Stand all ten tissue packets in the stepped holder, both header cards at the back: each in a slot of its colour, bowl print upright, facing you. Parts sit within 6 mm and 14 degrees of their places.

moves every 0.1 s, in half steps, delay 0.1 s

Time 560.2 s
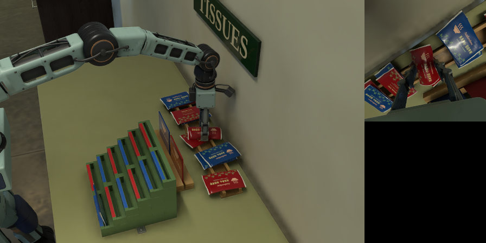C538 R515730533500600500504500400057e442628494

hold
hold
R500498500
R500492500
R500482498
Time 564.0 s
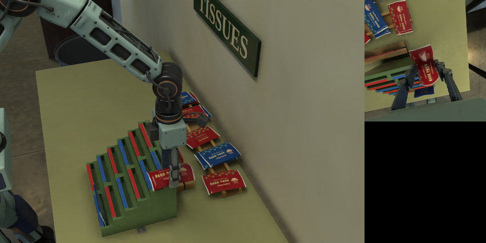C538 R489697447500600500531500405064e419574449

hold
hold
hold
R500500500502500500500
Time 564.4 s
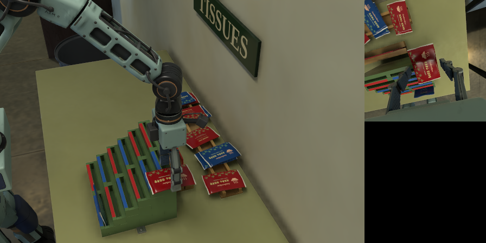C538 R490697447500600500531500405090e419574449

R502500500506500502500
R502498498510500504500
R504498492520500508500
R506496490530500509500e517524438
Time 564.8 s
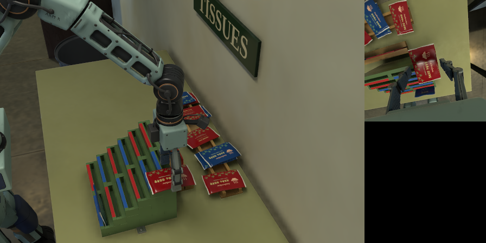C538 R490697447498600506531506405090e421576445

R508498480534500511500e523534428
R509500474534500511500
R509500474536500511500
R509500474536500511500
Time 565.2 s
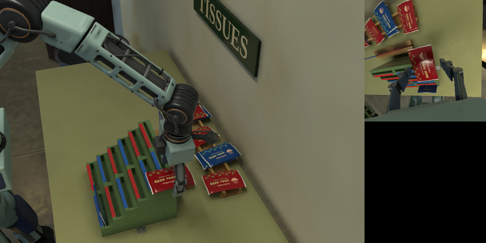C538 R492697442489595531529533410090e426584429

R509500474534500511500
R509502474534500511460
R508510482536500511460
R504516488536502511460
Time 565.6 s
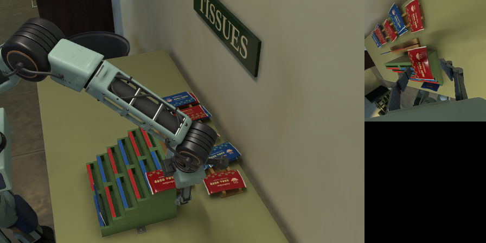C538 R494697437481582554526557422083e432600416

R502518494532502511464
R500518498530500509500
R498514508526500507500
R494508516520500506500
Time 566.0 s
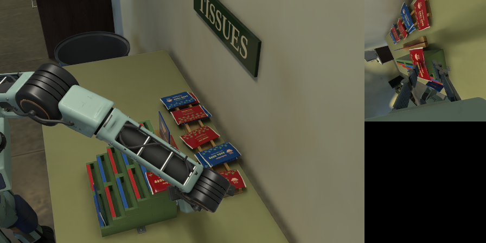C538 R494701436476565572520576439042e436616409

R494502516512500504500
R496502512508500504500
hold
hold
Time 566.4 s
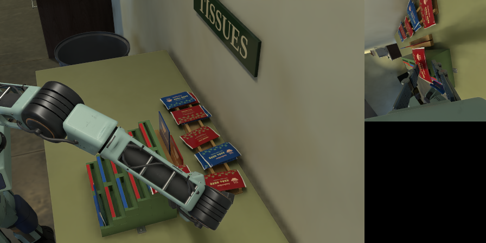C538 R493701439474557578518582446042e437620408

hold
hold
hold
R494502508
R488504514
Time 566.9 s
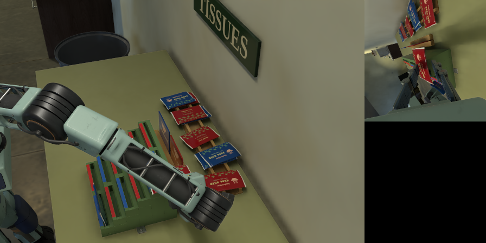C538 R493701439474557578518582446042e437619408

R488502518500500498500
R492498518
R496492512
R500484504
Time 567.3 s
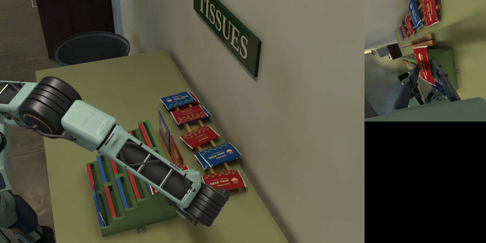C538 R491701443474557578518582446042e435615408

R500474500
R498470502
R498470504
R498474504500500500465
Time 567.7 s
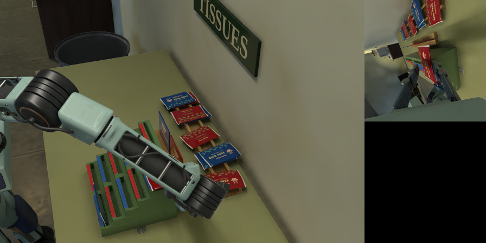C538 R491696443474557578518582446042e434611409

R498484504
hold
R500500502
hold
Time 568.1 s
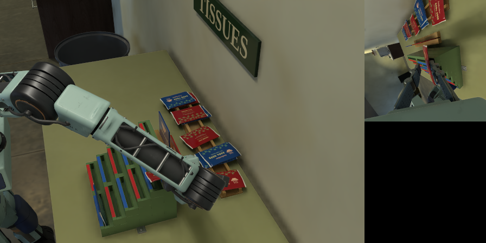C538 R490693444474557578518582446018e433610409

hold
R500498500
R498492502500500498500
R492486504500496496500
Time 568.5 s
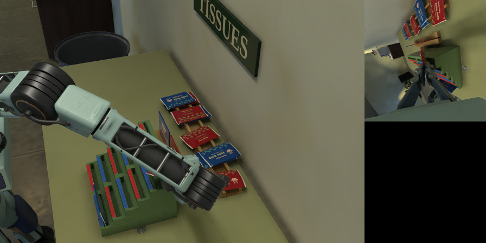C538 R490693444474557578518582446003e433609409

R482484508498490490500
R476488512498484482500
R468492519498478476500
R462496521497476474500
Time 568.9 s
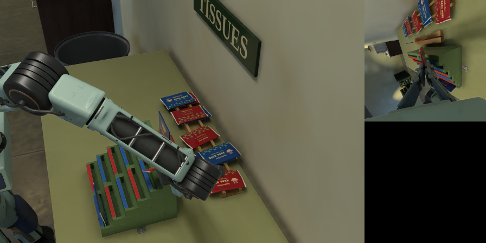C538 R486690446474561575532579447003e429601411

R460498521497474472500
R460500521499474472500
R462504521497474472500
R462508521497474474500
